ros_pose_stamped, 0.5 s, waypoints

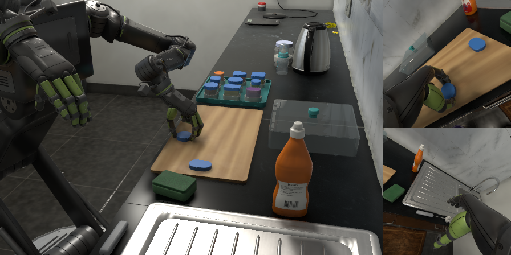R 452 -331 290, 0 0 -100, 100 0 0, 96, tips 15 -12 123, 21 106 124, 4 106 125, -13 107 122, -28 104 102. L 424 145 24, -1 0 -100, -96 -28 0, 39, tips 16 -21 124, 24 -73 125, 6 -76 125, -10 -40 62, -21 -40 56. Base. Camera 1033 -844 602, -46 78 -43, 87 50 -1
right_pose: {position: {x: 0.4516, y: -0.3308, z: 0.2897}, orientation: {x: -0.707, y: -0.707, z: 0.000, w: 0.002}}
right_gripper: {position: 0.0960}
right_thumb: {thumb_x: 0.0150, thumb_y: -0.0120, thumb_z: 0.1231}
right_index: {index_x: 0.0211, index_y: 0.1056, index_z: 0.1242}
right_middle: {middle_x: 0.0040, middle_y: 0.1063, middle_z: 0.1253}
right_ring: {ring_x: -0.0125, ring_y: 0.1067, ring_z: 0.1216}
right_little: {little_x: -0.0281, little_y: 0.1044, little_z: 0.1022}
left_pose: {position: {x: 0.4238, y: 0.1451, z: 0.0241}, orientation: {x: 0.799, y: -0.602, z: -0.003, w: 0.001}}
left_gripper: {position: 0.0386}
left_thumb: {thumb_x: 0.0158, thumb_y: -0.0211, thumb_z: 0.1239}
left_index: {index_x: 0.0242, index_y: -0.0732, index_z: 0.1249}
left_middle: {middle_x: 0.0064, middle_y: -0.0762, middle_z: 0.1249}
left_ring: {ring_x: -0.0096, ring_y: -0.0403, ring_z: 0.0621}
left_little: {little_x: -0.0208, little_y: -0.0400, little_z: 0.0558}
base: {forward: 0.0000, left: 0.0000, turn_left: 0.000}

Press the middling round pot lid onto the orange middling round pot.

right_pose: {position: {x: 0.4516, y: -0.3311, z: 0.2898}, orientation: {x: -0.707, y: -0.707, z: 0.000, w: 0.001}}
right_thumb: {thumb_x: 0.0149, thumb_y: -0.0120, thumb_z: 0.1231}
left_pose: {position: {x: 0.4077, y: 0.2064, z: 0.0900}, orientation: {x: 0.799, y: -0.602, z: -0.002, w: 0.000}}
left_gripper: {position: 0.0236}
left_thumb: {thumb_x: 0.0158, thumb_y: -0.0414, thumb_z: 0.1192}
left_index: {index_x: 0.0225, index_y: -0.0633, index_z: 0.1236}
left_middle: {middle_x: 0.0064, middle_y: -0.0632, middle_z: 0.1219}
left_ring: {ring_x: -0.0096, ring_y: -0.0408, ring_z: 0.0577}
left_little: {little_x: -0.0212, little_y: -0.0410, little_z: 0.0519}
